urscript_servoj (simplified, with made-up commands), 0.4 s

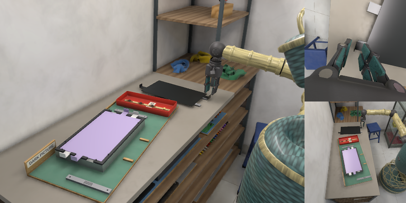R joints 138 83 50 97 -84 -95 -79, 632 -673 63, 5 1 -100, 100 3 5, 30. Torso joints 433. Camera 29 712 741, 52 -72 -46, -80 -59 1
servoj([2.4124, 1.4471, 0.8750, 1.6950, -1.4711, -1.6531, -1.3813])
rq_move(187)
set_torso([0.433])

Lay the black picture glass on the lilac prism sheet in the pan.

servoj([2.4098, 1.4486, 0.8732, 1.6897, -1.4690, -1.6490, -1.3876])
